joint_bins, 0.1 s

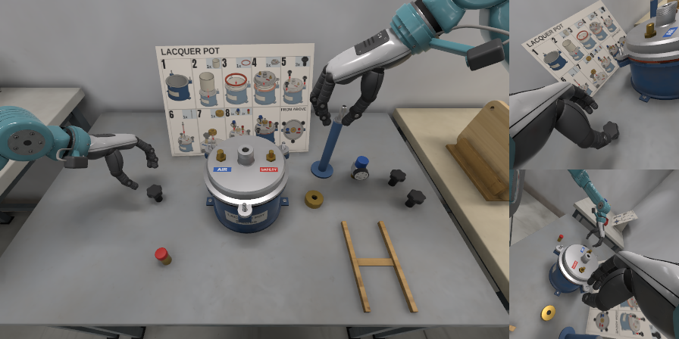R joints 86 40 -49 99 98 -88 -23, 502 -143 1033, 0 0 -100, 18 98 0, 18, tips 15 30 124, 21 63 125, 4 63 125. L joints 62 67 -58 109 76 -52 22, 517 260 863, -10 -24 -97, -93 36 1, 52, tips 15 -13 124, 21 -80 125, 4 -81 125. Torso joints 233. Base. Head 0 50. Camera 176 0 1282, 64 0 -77, 0 -100 0

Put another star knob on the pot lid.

128 128 128 128 128 128 128 47 128 128 128 128 128 128 128 128 128 129 126 126 137 107 120 140 139 128 128 128 128 128 128 128 128 128 128 128 128 128 128 128
